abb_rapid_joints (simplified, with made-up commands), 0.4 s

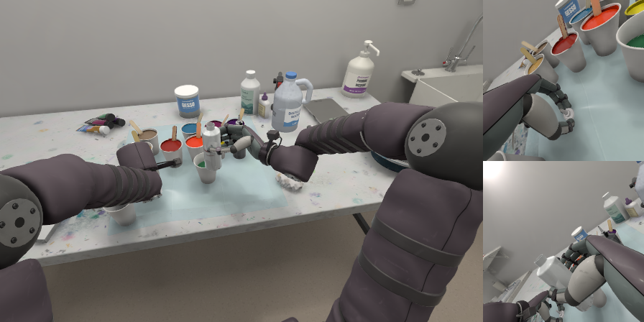R joints 13 10 -8 116 106 49 -61, 599 -169 202, 37 92 -14, 93 -37 6, 44, tips 16 10 140, 21 69 140, 4 69 140, -12 67 136, -27 66 121. L joints -40 38 -22 109 -69 20 85, 658 20 18, 0 -1 -100, -100 -4 0, 19, tips 15 -25 139, 24 -60 140, 7 -59 140, -9 -37 58, -23 -35 52. Torso joints 372. Camera 50 -33 624, 69 -28 -66, -38 -93 0
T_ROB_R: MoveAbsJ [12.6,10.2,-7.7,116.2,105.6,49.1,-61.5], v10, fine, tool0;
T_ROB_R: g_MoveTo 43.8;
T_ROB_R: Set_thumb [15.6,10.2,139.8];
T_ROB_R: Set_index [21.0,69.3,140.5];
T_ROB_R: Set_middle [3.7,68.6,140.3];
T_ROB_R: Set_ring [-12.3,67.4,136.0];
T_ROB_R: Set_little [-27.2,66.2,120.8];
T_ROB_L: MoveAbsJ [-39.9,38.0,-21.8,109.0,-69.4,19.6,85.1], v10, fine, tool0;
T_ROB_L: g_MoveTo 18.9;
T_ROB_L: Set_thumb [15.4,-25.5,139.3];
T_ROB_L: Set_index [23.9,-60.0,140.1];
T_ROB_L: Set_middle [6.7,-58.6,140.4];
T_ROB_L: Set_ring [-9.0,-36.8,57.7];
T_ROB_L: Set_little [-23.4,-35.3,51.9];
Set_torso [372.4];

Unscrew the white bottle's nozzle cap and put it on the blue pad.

T_ROB_R: MoveAbsJ [12.5,10.2,-7.7,116.2,105.5,49.1,-61.4], v10, fine, tool0;
T_ROB_R: g_MoveTo 28.4;
T_ROB_R: Set_thumb [17.0,29.1,137.6];
T_ROB_R: Set_index [20.0,58.4,137.5];
T_ROB_R: Set_middle [3.8,63.5,138.8];
T_ROB_R: Set_ring [-12.4,64.4,135.1];
T_ROB_R: Set_little [-27.3,66.3,120.7];
T_ROB_L: MoveAbsJ [-40.0,38.2,-22.0,109.0,-69.6,19.6,85.4], v10, fine, tool0;
T_ROB_L: g_MoveTo 36.9;
T_ROB_L: Set_thumb [15.4,-15.3,139.2];
T_ROB_L: Set_index [23.8,-69.0,140.1];
T_ROB_L: Set_middle [5.9,-69.2,140.1];
T_ROB_L: Set_ring [-9.0,-32.6,69.0];
T_ROB_L: Set_little [-22.5,-33.6,60.7];
